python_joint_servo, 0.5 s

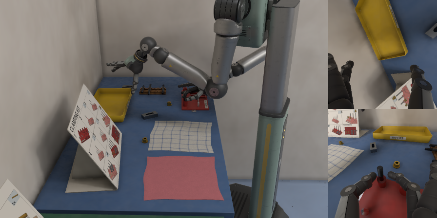R joints -26 28 -40 111 2 -8 93, 342 7 897, 66 63 -41, 70 -72 1, 24, tips 0 -22 145, 23 101 130, 0 20 147, -23 101 130. L joints 1 -2 6 122 -4 -86 -12, 567 266 1054, 60 3 -80, -79 18 -58, 126, tips 0 75 145, 23 -103 129, 0 -74 147, -23 -103 129. Torso joints 903. Base. Camera -332 1691 1699, 39 -81 -43, -90 -43 -2
right.servo_j([-0.451, 0.488, -0.695, 1.938, 0.035, -0.139, 1.619])
right.gripper.move(0.024)
right.move_thumb(0.000, -0.022, 0.145)
right.move_index(0.023, 0.101, 0.130)
right.move_middle(0.000, 0.020, 0.147)
right.move_ring(-0.023, 0.101, 0.130)
left.servo_j([0.026, -0.030, 0.099, 2.125, -0.068, -1.506, -0.214])
left.gripper.move(0.126)
left.move_thumb(0.000, 0.075, 0.145)
left.move_index(0.023, -0.103, 0.129)
left.move_middle(0.000, -0.074, 0.147)
left.move_ring(-0.023, -0.103, 0.129)
torso.move(0.903)
base.move(0.000, 0.000, 0.000)

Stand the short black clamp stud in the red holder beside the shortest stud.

right.servo_j([-0.532, 0.539, -0.686, 2.095, 0.135, -0.268, 1.450])
right.gripper.move(0.025)
right.move_index(0.023, 0.103, 0.129)
right.move_middle(0.000, 0.019, 0.147)
right.move_ring(-0.023, 0.104, 0.128)
left.servo_j([0.027, -0.031, 0.101, 2.123, -0.068, -1.506, -0.216])
left.move_thumb(0.000, 0.076, 0.145)
